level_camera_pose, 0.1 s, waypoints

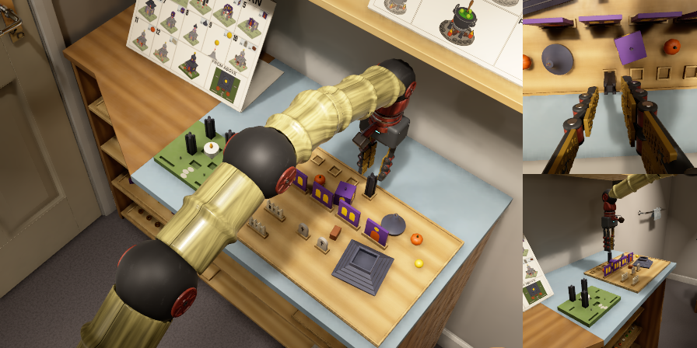R 249 1191 923, 0 100 1, -74 -1 67, 30. Base. Camera 1305, 0 80 61, 100 0 0
R562798481500600501426499567030 B500500500

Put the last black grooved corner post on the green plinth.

R562803481500600501425500566030 B499500500
